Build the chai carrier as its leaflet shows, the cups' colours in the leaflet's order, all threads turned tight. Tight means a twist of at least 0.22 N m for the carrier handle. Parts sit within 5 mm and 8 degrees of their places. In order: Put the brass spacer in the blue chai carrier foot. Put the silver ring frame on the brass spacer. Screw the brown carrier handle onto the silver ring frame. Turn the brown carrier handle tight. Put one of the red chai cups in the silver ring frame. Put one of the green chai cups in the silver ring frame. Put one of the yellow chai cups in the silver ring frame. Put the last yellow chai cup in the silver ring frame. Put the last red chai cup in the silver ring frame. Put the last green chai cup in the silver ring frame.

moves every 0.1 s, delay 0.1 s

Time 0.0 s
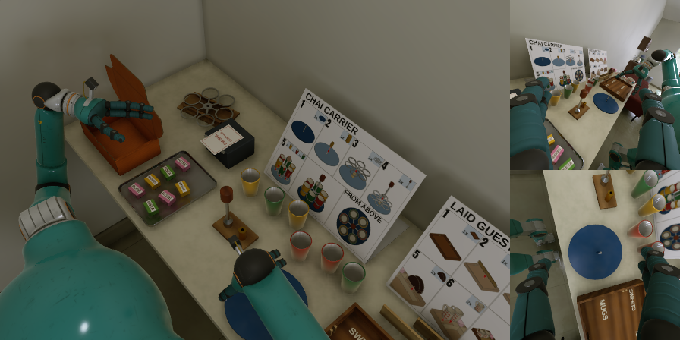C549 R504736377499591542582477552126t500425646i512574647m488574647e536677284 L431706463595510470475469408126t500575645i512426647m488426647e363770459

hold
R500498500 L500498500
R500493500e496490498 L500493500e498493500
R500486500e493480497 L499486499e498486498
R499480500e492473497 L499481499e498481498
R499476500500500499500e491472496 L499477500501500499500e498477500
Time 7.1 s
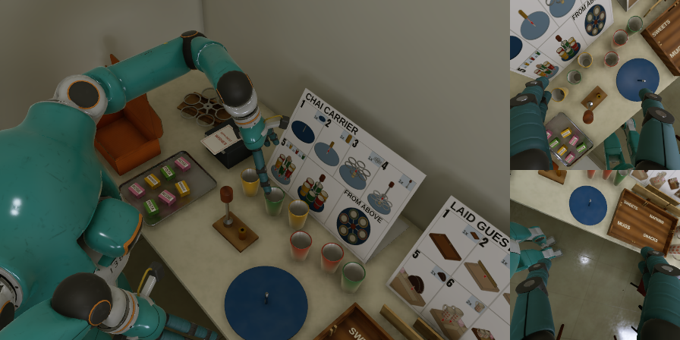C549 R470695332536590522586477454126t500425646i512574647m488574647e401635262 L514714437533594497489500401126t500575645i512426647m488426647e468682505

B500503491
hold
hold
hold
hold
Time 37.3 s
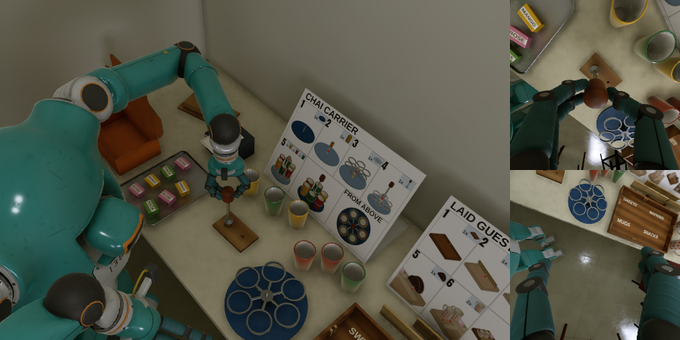C549 R470696331537591521585477453126t500425646i512574647m488574647e399635263 L487750444499600500600501491024t500523645i512483646m488481646e458695513

L500486499
L501483498500499500500
L504482492500495500500
L508482483500490500500
L513483472500484500500e528497476
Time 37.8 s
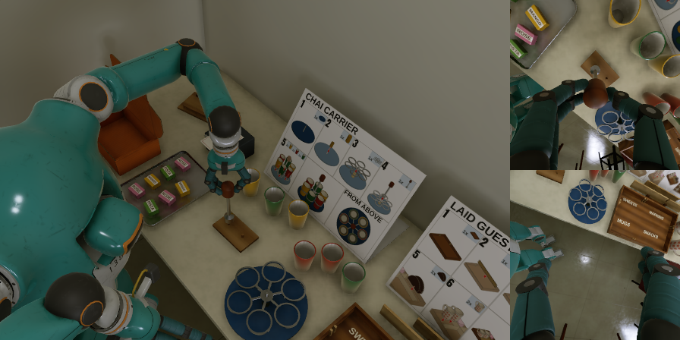C549 R469695331537591521585477453126t500425646i512574647m488574647e399635263 L489741442500600500600500496024t500523645i512483646m488481646e463693510

L516483463500479500500e534491468
L518484457500476500500e536485463
L519485455500476500500e533485460
L520486455499475500500e530484459
L520487455499475500500e526486458
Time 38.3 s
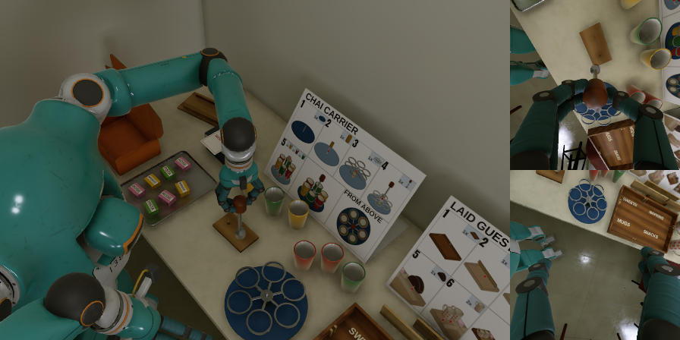C549 R470695331537591521585477453126t500425646i512574647m488574647e399635263 L498732420500600501593500537024t500523645i512483646m488481646e481686489

L520489454500475500500e522492455
L520489454500475499500e518488455
L519492456499476499500e514484458
L518495460499477500500e511489461
L515499468500481500500
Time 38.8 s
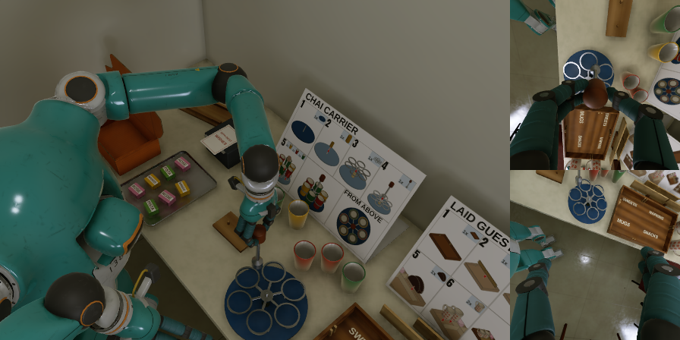C549 R470696331537591521585477453126t500425646i512574647m488574647e399635263 L508727397500600500569500572024t500523645i512483646m488481646e490680469

L511503476500486500500
L506507485499491499500
L502512494
L501513499500499500500
L500510500500500500500
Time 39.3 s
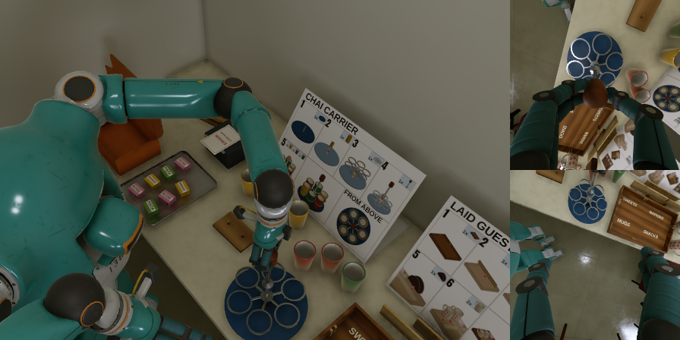C549 R470696331537591521585477453126t500425646i512574647m488574647e399635263 L513730385500600500550500586024t500523645i512483646m488481646e492681457

L500506500
hold
hold
hold
L499503499
L499507498
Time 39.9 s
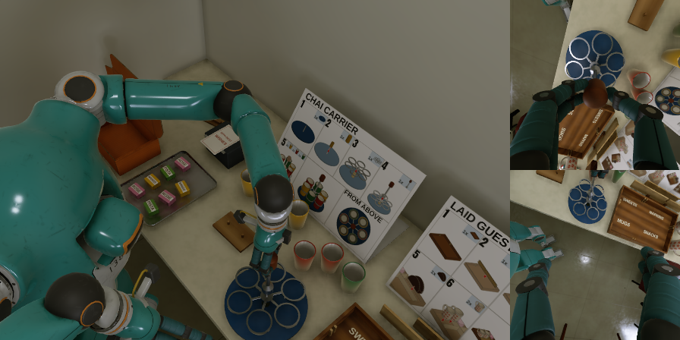C549 R470695331537591521585477453126t500425646i512574647m488574647e399635263 L513733385500600500550500586024t500523645i512483646m488481646e492682457

L499509498
L500509500
L500508501
L500506500
hold
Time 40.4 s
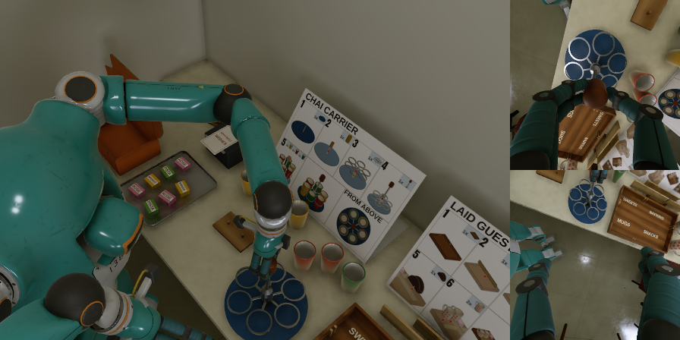C549 R470696331537591521585477453126t500425646i512574647m488574647e399635263 L513738385500600500550500586024t500523645i512483646m488481646e492684457

L500501500
hold
hold
L500503500
L500506500500503500500
L500505500500522500500
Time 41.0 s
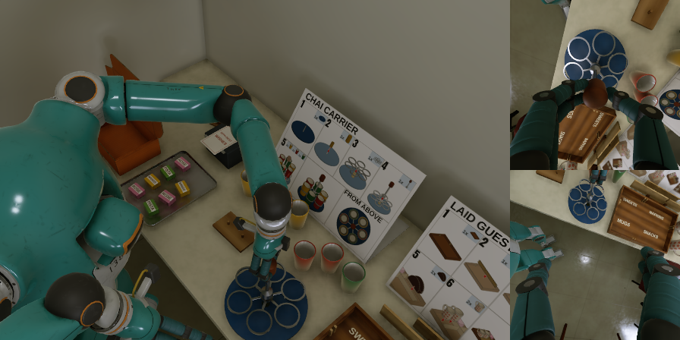C549 R470695331537591521585477453126t500425646i512574647m488574647e399635263 L513739385500600500550500586024t500523645i512483646m488481646e492685457

L501503501500543500500m500520492
L501503501500552500500
L501502501500554499500
L501502500500554499500
L501502500500554500500
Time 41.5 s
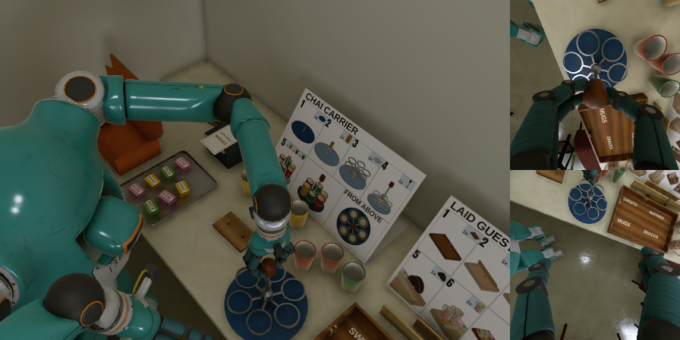C549 R469696331537591521585477453126t500425646i512574647m488574647e399635263 L513739385500600500595500530024t500523645i512483646m488481646e492684458

L501502500500554500500
L501502500500555499500
L501502500500555499500
L501502500500554500500
L501502499500554500500
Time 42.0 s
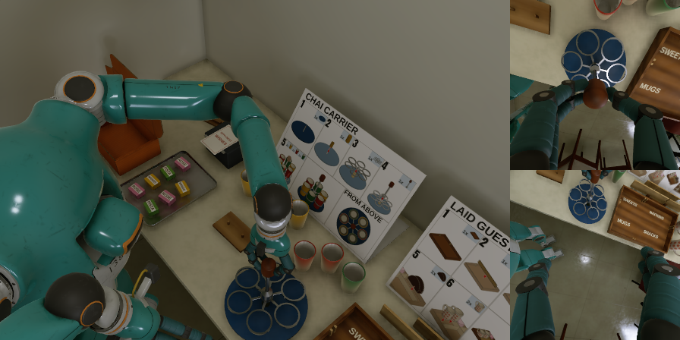C549 R469696331537591521585477453126t500425646i512574647m488574647e399635263 L513740385500600500575500434024t500523645i512483646m488481646e492682458

L500502499500554499500
L500502499500554499500
L500502499500554500500
L500502500500555500500
L500502500500555500500
